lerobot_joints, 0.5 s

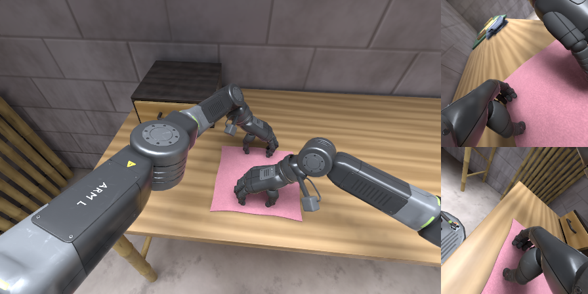R joints 58 39 -68 104 83 -62 -32, 411 -57 16, 0 2 -100, 5 100 2, 54, tips 15 12 124, 21 81 125, 4 81 125, -12 82 122, -28 84 109. L joints 82 -11 -103 12 137 -67 -82, 598 -68 17, 0 -2 -100, 4 100 -2, 55, tips 14 -12 124, 21 -82 125, 4 -82 125, -12 -82 122, -28 -84 110. Torso joints 266. Base. Head 6 43. Camera 105 7 556, 68 7 -73, 10 -100 -1
{"right_j1.pos": 58.0, "right_j2.pos": 38.9, "right_j3.pos": -67.9, "right_j4.pos": 104.5, "right_j5.pos": 82.6, "right_j6.pos": -61.7, "right_j7.pos": -32.5, "right_grip.pos": 56, "right_thumb_x.pos": 15.2, "right_thumb_y.pos": 12.0, "right_thumb_z.pos": 124.3, "right_index_x.pos": 20.9, "right_index_y.pos": 81.0, "right_index_z.pos": 125.0, "right_middle_x.pos": 4.3, "right_middle_y.pos": 81.4, "right_middle_z.pos": 124.9, "right_ring_x.pos": -12.3, "right_ring_y.pos": 82.3, "right_ring_z.pos": 121.7, "right_little_x.pos": -27.8, "right_little_y.pos": 84.0, "right_little_z.pos": 108.9, "left_j1.pos": 82.2, "left_j2.pos": -11.4, "left_j3.pos": -103.1, "left_j4.pos": 11.8, "left_j5.pos": 137.0, "left_j6.pos": -66.7, "left_j7.pos": -81.6, "left_grip.pos": 57, "left_thumb_x.pos": 13.8, "left_thumb_y.pos": -12.0, "left_thumb_z.pos": 124.1, "left_index_x.pos": 20.9, "left_index_y.pos": -81.6, "left_index_z.pos": 125.2, "left_middle_x.pos": 3.9, "left_middle_y.pos": -81.7, "left_middle_z.pos": 125.0, "left_ring_x.pos": -12.3, "left_ring_y.pos": -81.9, "left_ring_z.pos": 121.9, "left_little_x.pos": -27.7, "left_little_y.pos": -83.6, "left_little_z.pos": 109.7, "t1.pos": 265.6, "forward.pos": 0.0, "left.pos": 0.0, "turn_left.pos": 0.0, "pan.pos": 5.6, "tilt.pos": 43.0}

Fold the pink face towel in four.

{"right_j1.pos": 57.7, "right_j2.pos": 39.0, "right_j3.pos": -67.9, "right_j4.pos": 104.1, "right_j5.pos": 82.9, "right_j6.pos": -61.5, "right_j7.pos": -33.0, "right_grip.pos": 37, "right_thumb_x.pos": 15.2, "right_thumb_y.pos": 17.3, "right_thumb_z.pos": 124.2, "right_index_x.pos": 20.9, "right_index_y.pos": 76.1, "right_index_z.pos": 125.0, "right_middle_x.pos": 4.3, "right_middle_y.pos": 76.6, "right_middle_z.pos": 124.9, "right_ring_x.pos": -12.3, "right_ring_y.pos": 77.3, "right_ring_z.pos": 121.7, "right_little_x.pos": -27.8, "right_little_y.pos": 78.0, "right_little_z.pos": 108.9, "left_j1.pos": 81.3, "left_j2.pos": -13.4, "left_j3.pos": -100.6, "left_j4.pos": 7.2, "left_j5.pos": 135.0, "left_j6.pos": -68.5, "left_j7.pos": -83.2, "left_grip.pos": 47, "left_thumb_x.pos": 14.8, "left_thumb_y.pos": -17.1, "left_thumb_z.pos": 124.0, "left_index_x.pos": 20.9, "left_index_y.pos": -76.7, "left_index_z.pos": 125.2, "left_middle_x.pos": 3.9, "left_middle_y.pos": -76.7, "left_middle_z.pos": 125.0, "left_ring_x.pos": -12.3, "left_ring_y.pos": -76.9, "left_ring_z.pos": 121.9, "left_little_x.pos": -27.7, "left_little_y.pos": -80.6, "left_little_z.pos": 109.7, "t1.pos": 264.8, "forward.pos": 0.0, "left.pos": 0.1, "turn_left.pos": 0.0, "pan.pos": 5.8, "tilt.pos": 43.0}
